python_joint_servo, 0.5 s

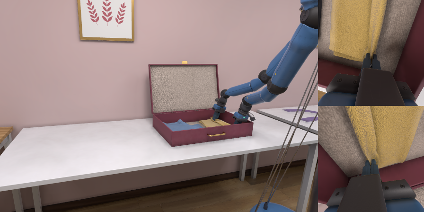R joints 11 27 40 4 -50 -155, 612 -309 42, 30 -1 -96, 59 79 18, 5. L joints -54 24 45 -15 -59 23, 418 -165 42, 29 -2 -96, -59 -79 -16, 8. Torso joints 837. Base. Camera 135 1349 566, 51 -83 -25, -85 -53 2
right.servo_j([0.194, 0.473, 0.691, 0.065, -0.870, -2.703])
right.gripper.move(0.005)
left.servo_j([-0.942, 0.421, 0.779, -0.262, -1.022, 0.397])
left.gripper.move(0.008)
torso.move(0.837)
base.move(0.000, 0.000, 0.000)

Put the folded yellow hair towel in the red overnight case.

right.servo_j([0.205, 0.459, 0.728, 0.064, -0.902, -2.720])
right.gripper.move(0.004)
left.servo_j([-0.962, 0.431, 0.775, -0.277, -1.046, 0.426])
